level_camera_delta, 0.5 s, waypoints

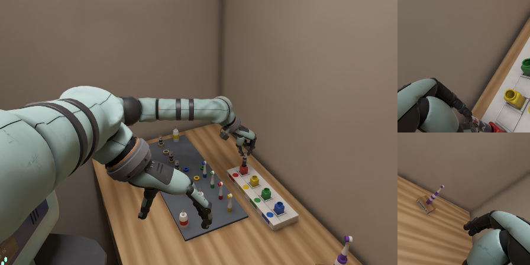R -46 381 350, 0 100 0, 99 0 -10, 81, tips 13 -10 103, 18 89 104, 3 90 105. L 154 666 898, 0 100 0, -98 0 -17, 3, tips 13 -27 104, 13 -49 105, 6 -37 54. Base. Camera 1586, -1 54 84, 100 2 0

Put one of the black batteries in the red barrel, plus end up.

R500500500 L500511501500500498497t501490497i501510497m500500500 B500500500
